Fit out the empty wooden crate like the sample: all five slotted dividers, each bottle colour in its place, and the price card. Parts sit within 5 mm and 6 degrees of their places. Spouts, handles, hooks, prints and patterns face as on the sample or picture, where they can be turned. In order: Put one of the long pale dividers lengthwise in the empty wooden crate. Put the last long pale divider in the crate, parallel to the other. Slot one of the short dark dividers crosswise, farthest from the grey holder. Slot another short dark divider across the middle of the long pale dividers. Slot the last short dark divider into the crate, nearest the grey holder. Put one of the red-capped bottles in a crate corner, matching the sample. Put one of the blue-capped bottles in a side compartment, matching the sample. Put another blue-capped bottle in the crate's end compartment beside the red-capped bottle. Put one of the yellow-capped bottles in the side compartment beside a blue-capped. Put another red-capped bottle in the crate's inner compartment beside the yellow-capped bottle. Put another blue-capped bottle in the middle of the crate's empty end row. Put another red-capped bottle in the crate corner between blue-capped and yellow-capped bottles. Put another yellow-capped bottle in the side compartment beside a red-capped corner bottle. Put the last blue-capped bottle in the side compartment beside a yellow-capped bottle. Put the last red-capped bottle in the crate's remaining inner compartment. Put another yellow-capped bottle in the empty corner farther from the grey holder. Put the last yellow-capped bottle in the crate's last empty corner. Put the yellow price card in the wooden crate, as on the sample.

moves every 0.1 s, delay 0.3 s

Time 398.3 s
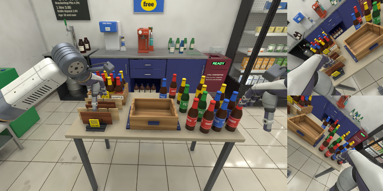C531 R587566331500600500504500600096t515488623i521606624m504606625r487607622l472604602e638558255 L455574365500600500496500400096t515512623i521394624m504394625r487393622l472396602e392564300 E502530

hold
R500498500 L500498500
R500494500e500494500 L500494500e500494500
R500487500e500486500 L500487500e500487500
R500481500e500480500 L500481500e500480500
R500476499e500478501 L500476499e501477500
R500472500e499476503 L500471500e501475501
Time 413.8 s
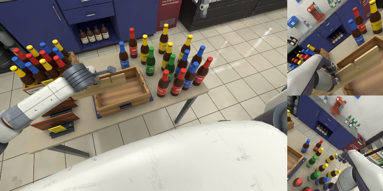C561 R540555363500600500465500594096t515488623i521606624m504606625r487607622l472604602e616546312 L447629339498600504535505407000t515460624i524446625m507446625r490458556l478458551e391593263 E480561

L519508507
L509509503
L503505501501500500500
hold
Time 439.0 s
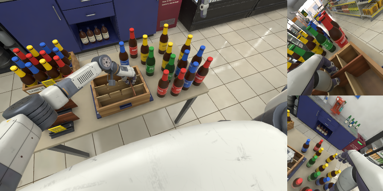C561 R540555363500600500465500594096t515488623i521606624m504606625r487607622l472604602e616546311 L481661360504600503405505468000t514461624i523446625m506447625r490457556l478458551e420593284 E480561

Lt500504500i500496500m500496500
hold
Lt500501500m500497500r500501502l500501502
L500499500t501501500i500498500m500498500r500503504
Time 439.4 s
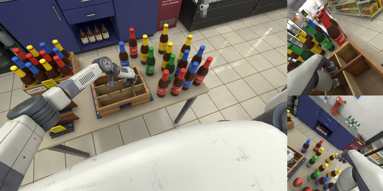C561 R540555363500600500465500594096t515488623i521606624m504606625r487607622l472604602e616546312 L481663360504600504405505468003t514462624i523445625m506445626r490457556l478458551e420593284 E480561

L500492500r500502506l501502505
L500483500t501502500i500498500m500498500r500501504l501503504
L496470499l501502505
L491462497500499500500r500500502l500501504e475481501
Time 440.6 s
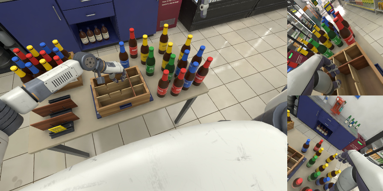C561 R540555363500600500465500594096t515488623i521606624m504606625r487607622l472604602e616546312 L465646355503600504415504447013t515467624i523439625m506439625r490460565l478461559e397585276 E480561

L458500486499482500500
L458500486499482500500
L458500486499481500500
L458500486499481500500
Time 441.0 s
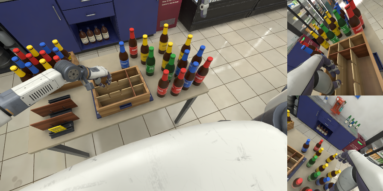C561 R540555363500600500465500594096t515488623i521606624m504606625r487607622l472604602e616546312 L447646349502600503433504426013t515467624i523439625m506439625r490460566l478461559e384582264 E480561

L459500486499482500500
L458500486499482500500
L458501485499482500500
L458500485499482500500
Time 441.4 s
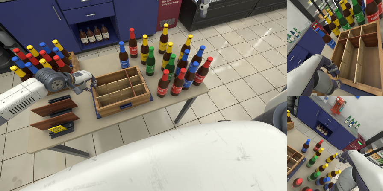C561 R540555363500600500465500594096t515488623i521606624m504606625r487607622l472604602e616546312 L430646343502600503455503411013t515467624i523439625m506439625r490460566l478461559e376581251 E480561

L459500486499482501500e490493477
L457501486499481501500e491492478
L456501486500482500500
L455502485499482500500
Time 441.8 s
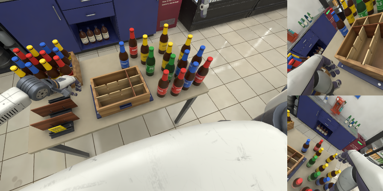C561 R540555363500600500465500594096t515488623i521606624m504606625r487607622l472604602e616546312 L412646336501600502480502402013t515467624i523439625m506439625r490460566l478461559e371580239 E480561

L457505485499482500500
L461508487499482501500
L468510489499484501500
L478509493500488500500
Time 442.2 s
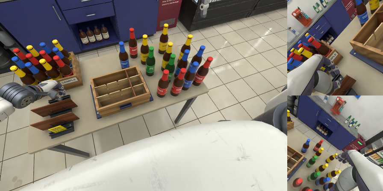C561 R540555363500600500465500594096t515488623i521606624m504606625r487607622l472604602e616546312 L393647330501600501507501400013t515467624i523439625m506439625r490460566l478461559e367577230 E480561

L486508495500492500500
L492505497500494501500
L496503499
hold
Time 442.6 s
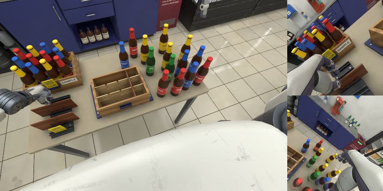C561 R540555363500600500465500594096t515488623i521606624m504606625r487607622l472604602e616546312 L380650326500600500530500405013t515467624i523439625m506439625r490460566l478461559e367578225 E480561

L500500500
hold
L500500500
L500505500
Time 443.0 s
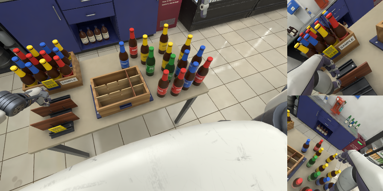C561 R540555363500600500465500594096t515488623i521606624m504606625r487607622l472604602e616546312 L377652325500600500535500406013t515467624i523439625m506439625r490460566l478461559e367578224 E480561

L500510500
L501516500
L501519500t500496500i500504500m500505500
L500518500
L499513500t500496500i500504500m500505500
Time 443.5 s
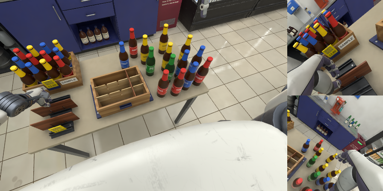C561 R540555363500600500465500594096t515488623i521606624m504606625r487607622l472604602e616546312 L377654325499600500535500406013t515467624i523439625m506439625r490460566l478461559e367579225 E480561

L500509500t500496500i500505500m500506500
L501506500t500496500m500505500
Lt500498500i500505500m500502499e500499503
Lt500497499i500501500m500502499
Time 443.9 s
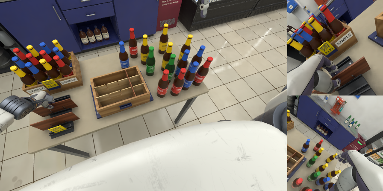C561 R540555363500600500465500594096t515488623i521606624m504606625r487607622l472604602e616546312 L377661325500600500535500406005t515464624i523443625m506444626r490460566l478461559e369583226 E480561

Lt501491496i499503498m500505497r500500498l501499499
Lt502485494i498505497m499507496r500500497l501500497
L499499500t502484494i498506497m499508496
L500492500t502486495r500500497l501500497
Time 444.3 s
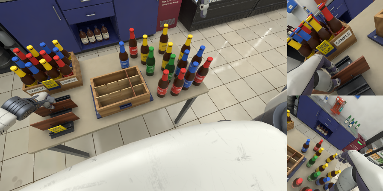C561 R540555363500600500465500594096t515488623i521606624m504606625r487607622l472604602e616546312 L377662325499600500535500406002t515463625i524447626m506446626r490460566l478461559e369583227 E480561

L500482500r500500497
L500467500l501500498
L500455500r500500497l500500498
L501449500
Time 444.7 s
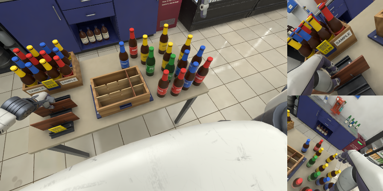C561 R540555363500600500465500594096t515488623i521606624m504606625r487607622l472604602e616546311 L377661325500600500535500406000t515461624i523447625m506447625r490460563l479461556e369582226 E480561

L504448502499501499500t501486495r500499497l500500498
L512457504499505499500
L520467507500509500500e497488505
L527482509501514500500r499499498l500499499e499493509
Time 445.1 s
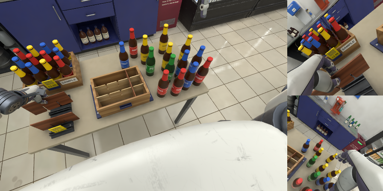C561 R540555363500600500465500594096t515488623i521606624m504606625r487607622l472604602e616546312 L377644325499600501535501406000t515461624i523446625m506448625r490460559l479461554e366575223 E480561

L531490511501518499500
L534497511500519499500
L535499512501519499500
L537500513501519499500r500498499l500499499
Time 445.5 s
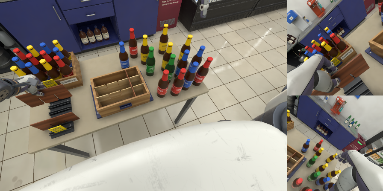C561 R540555363500600500465500594096t515488623i521606624m504606625r487607622l472604602e616546312 L387630328500600501520501402000t515461624i523446625m506447625r490459557l479460552e364570226 E480561

L536500513501518500500
L537500513501519500500
L536500512501519499500
L537500512500518499500
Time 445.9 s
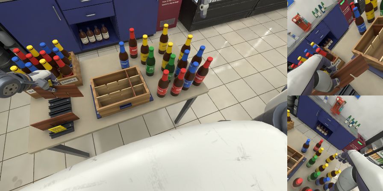C561 R540555363500600500465500594096t515488623i521606624m504606625r487607622l472604602e616546312 L402629333501600502492502400000t515461624i523446625m506447625r490457556l478459551e367573234 E480561

L537500513501518499500
L537500513501519499500e510502526
L537500512501519499500
L537499512501519500500
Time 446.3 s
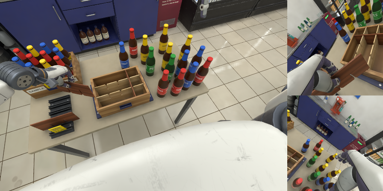C561 R540555363500600500465500594096t515488623i521606624m504606625r487607622l472604602e616546312 L415629338502600502468502405000t515461624i523446625m506447625r490457555l478459551e369575241 E480561

L537500512501519500500
L536500513501519499500
L536500513501518499500
L537500512501518499500
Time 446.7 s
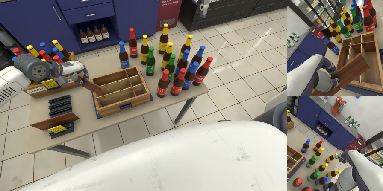C561 R540555363500600500465500594096t515488623i521606624m504606625r487607622l472604602e616546312 L433629344503600502441504420000t515461624i523446625m506447625r490457555l478459551e376577255 E480561

L537500512501519500500
L539500513501519500500
L539501513501518499500e529501531
L530503510501515499500
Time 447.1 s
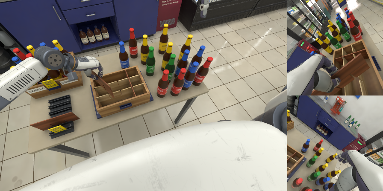C561 R540555363500600500465500594096t515488623i521606624m504606625r487607622l472604602e616546312 L447629348505600503424505436000t515461624i523446625m506447625r490457555l478459551e382579264 E480561

L520506507501512500500
L511508504500508500500
L506508502
hold
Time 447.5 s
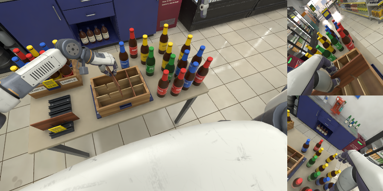C561 R540555363500600500465500594096t515488623i521606624m504606625r487607622l472604602e615546311 L462630353506600502410507458000t515461624i523446625m506447625r490457555l478459551e393580275 E480561

L501502500
hold
hold
L499504501498504500500
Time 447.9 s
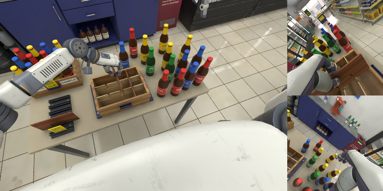C561 R540555363500600500465500594096t515488623i521606624m504606625r487607622l472604602e616546312 L466633355506600502407507464000t515461624i523446625m506447625r490457555l478459551e398582278 E480561

L498508502497508499500
L499509502497507499500
L500507501t500486495l500499500
L499505500500500500500
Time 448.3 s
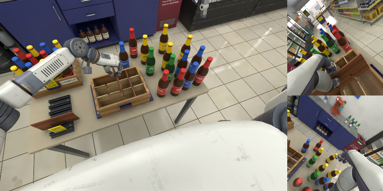C561 R540555363500600500465500594096t515488623i521606624m504606625r487607622l472604602e616546312 L465634355507600500405506468000t515461624i523446625m506447625r490457555l478459551e399582279 E480561

L499504500
L499504502
L499504503
L500504501501500500500
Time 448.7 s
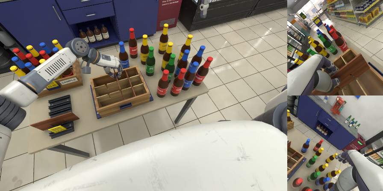C561 R540555363500600500465500594096t515488623i521606624m504606625r487607622l472604602e616546311 L465637355507600498404506472000t515461624i523446625m506447625r490457555l478458551e401583280 E480561

L501505499502500501500
L501507496503500501500
L502508495504500501500
L501505496503500501500
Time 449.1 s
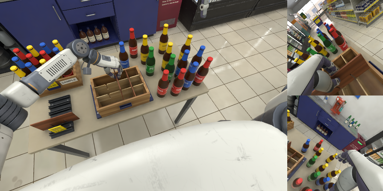C561 R540555363500600500465500594096t515488623i521606624m504606625r487607622l472604602e616546311 L465639356507600499404507472000t515461624i523446625m506447625r490457555l478458551e402584280 E480561

hold
hold
hold
L500508500
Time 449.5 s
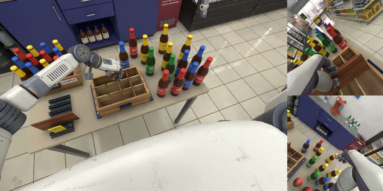C561 R540555363500600500465500594096t515488623i521606624m504606625r487607622l472604602e616546312 L465641354506600503404506472000t515461624i523446625m506447625r490457555l478458551e401586278 E480561

L500516500
L501520500501499500500
L500519500
L500520500
L500520500
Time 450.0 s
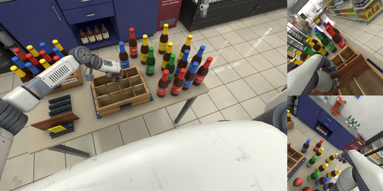C561 R540555363500600500465500594096t515488623i521606624m504606625r487607622l472604602e616546312 L465645354506600503404506472000t515461624i523446625m506447625r490456555l478458551e402587278 E480561

L501523500e508507501
L500526500
L500522500
L500515500t500490496i500505498m500505497
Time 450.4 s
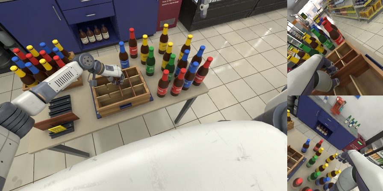C561 R540555363500600500465500594096t515488623i521606624m504606625r487607622l472604602e616546312 L465653354506600504404507471000t515461624i523446625m506447625r490456555l478458551e404591277 E480561

L500508500t500497499i500502499m500502499
L500503500t500501500i500499500m500499500
Lt500503500i500496500m500497500
Lt500503500m500497500
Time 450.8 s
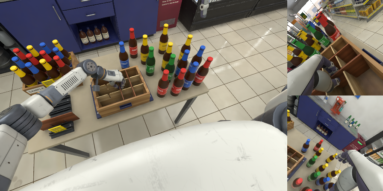C561 R540555363500600500465500594096t515488623i521606624m504606625r487607622l472604602e616546312 L465663354506600504404507471000t515461624i523446625m506447625r490456555l478458551e408594277 E480561

Li500497500
Lt500501500m500496500r500501502l500501501
L500499500i500498500r500503504l501503503
L500492500t500501500m500497500r500502504l501502506
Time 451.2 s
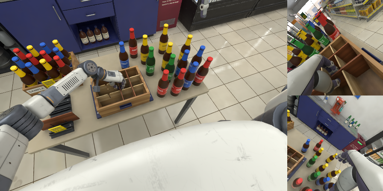C561 R540555363500600500465500594096t515488623i521606624m504606625r487607622l472604602e616546312 L465663354506600504404507471006t514464624i523443625m506444625r490456555l478458551e408595277 E480561

L499483500t500502500i500497500m500497500r500501507l501501504
L496469499t500502501m500498500r500501505l500500502
L492461496499499500500r500501504l500500502
L486468491499493500500r500500502e471484489
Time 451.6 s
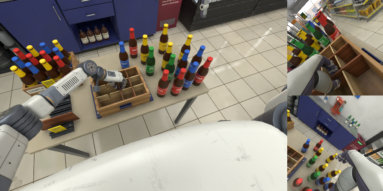C561 R540555363500600500465500594096t515488623i521606624m504606625r487607622l472604602e616546312 L466662354506600504404507471009t515465624i523441625m506441625r490459559l478460554e408594277 E480561

L479482486499486500500r500500502
L473493482499482500500l501500502
L469498481499481500500
L467500480499481500500
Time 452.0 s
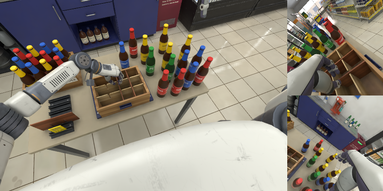C561 R540555363500600500465500594096t515488623i521606624m504606625r487607622l472604602e616546311 L462648352505600504406506467013t514467625i523439625m506439625r490460564l478460557e399588275 E480561

L468500480499482500500
L468501480499481500500
L467501480499481500500
L467500480499481500500
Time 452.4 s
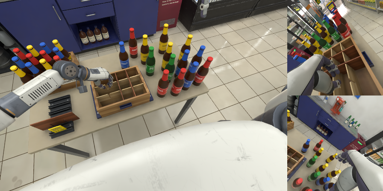C561 R540555363500600500465500594096t515488623i521606624m504606625r487607622l472604602e616546312 L450646345504600504418506443013t514467625i523439625m506439625r490460566l479460559e385586262 E480561

L468500480499482500500e483493469
L467500480499481500500e484492469
L467500480499481500500
L467500480499481500500
